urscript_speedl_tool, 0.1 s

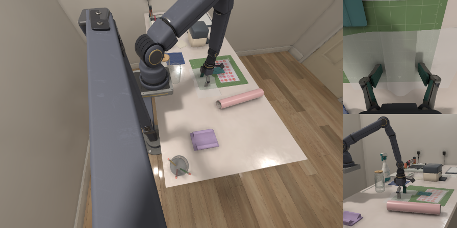R 238 631 607, 1 100 0, 18 0 -98, 85. Camera 637, 0 89 47, 100 0 0

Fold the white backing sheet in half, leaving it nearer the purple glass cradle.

speedl(in_tool([-0.002, 0.001, -0.017, 0.00, 0.00, 0.00]), a=5)
rq_move(55)
